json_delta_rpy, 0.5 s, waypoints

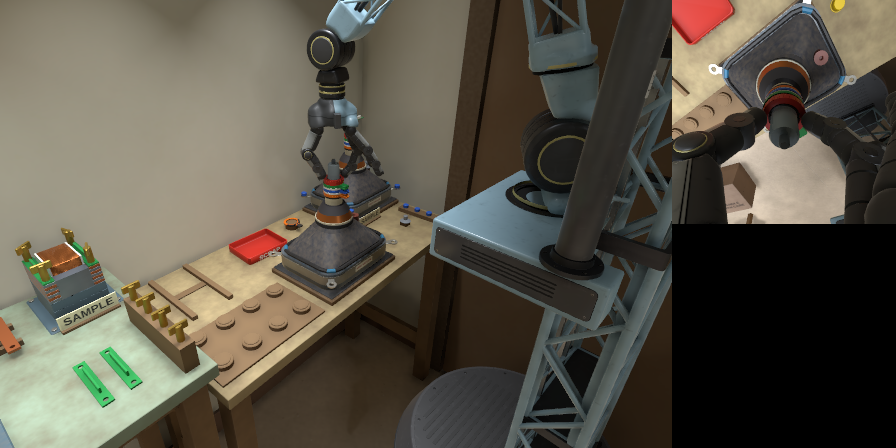R 503 178 268, 0 0 -100, -53 -85 0, 36, tips 0 -30 175, 30 108 169, 0 29 177, -30 107 170. Camera -208 834 646, 64 -60 -48, -69 -73 -1

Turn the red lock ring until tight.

{"arm": {"position": {"x": -1.0, "y": 0.6, "z": -1.8}, "rotation": {"roll": -0.1, "pitch": -0.1, "yaw": -24.7}, "grip": 0.12, "thumb": {"thumb_x": 0.0, "thumb_y": 4.8, "thumb_z": -1.3}, "index": {"index_x": 0.0, "index_y": -2.5, "index_z": 1.5}, "middle": {"middle_x": 0.0, "middle_y": -9.4, "middle_z": -1.5}, "ring": {"ring_x": 0.0, "ring_y": -2.0, "ring_z": 1.0}}}
